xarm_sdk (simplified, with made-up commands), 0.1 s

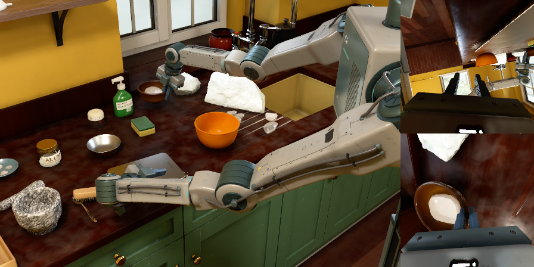R 709 -692 64, 27 -14 -95, -82 48 -31, 8. L 602 -94 95, -59 -74 -32, 69 -67 28, 36. Camera 380 982 909, 10 -85 -52, -99 -11 -1
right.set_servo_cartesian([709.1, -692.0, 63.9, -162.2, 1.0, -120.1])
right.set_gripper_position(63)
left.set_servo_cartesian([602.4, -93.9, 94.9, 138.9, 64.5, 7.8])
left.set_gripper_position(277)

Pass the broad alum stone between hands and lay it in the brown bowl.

right.set_servo_cartesian([710.8, -692.8, 42.9, -161.1, 0.8, -119.9])
right.set_gripper_position(0)
left.set_servo_cartesian([594.8, -94.6, 94.9, 151.8, 73.0, 23.3])
